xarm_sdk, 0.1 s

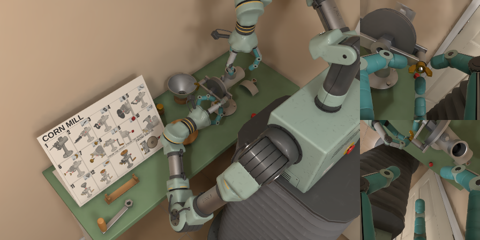R 370 -59 339, 0 0 -100, 13 -99 0, 68, tips 0 -42 146, 37 21 146, -36 21 147. L 391 -13 159, 0 -100 0, -53 0 84, 36, tips 0 25 132, 24 -15 132, -22 -12 133. Base. Camera -194 713 1227, 46 -41 -79, -66 -75 0
right.set_servo_cartesian([370.2, -58.6, 338.6, 180.0, -0.1, 7.5])
right.set_gripper_position(409)
right.move_thumb(0.0, -41.9, 146.5)
right.move_index(36.8, 21.3, 146.4)
right.move_middle(-36.4, 21.1, 146.8)
left.set_servo_cartesian([391.5, -13.2, 158.9, 90.0, -32.3, 0.3])
left.set_gripper_position(216)
left.move_thumb(0.0, 25.3, 132.2)
left.move_index(24.0, -14.8, 132.1)
left.move_middle(-21.6, -12.2, 132.7)
base.move(0.0, 0.0, 0.0)

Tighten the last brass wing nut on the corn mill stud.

right.set_servo_cartesian([369.9, -58.9, 338.8, 179.9, -0.2, 7.5])
right.set_gripper_position(407)
right.move_thumb(0.0, -42.2, 146.3)
right.move_index(36.5, 21.2, 146.3)
right.move_middle(-36.2, 20.9, 146.1)
left.set_servo_cartesian([392.0, 1.6, 159.7, 89.9, -32.0, 0.3])
left.set_gripper_position(207)
left.move_thumb(0.0, 25.5, 131.7)
left.move_index(22.3, -13.4, 131.9)
left.move_middle(-21.5, -12.1, 132.2)
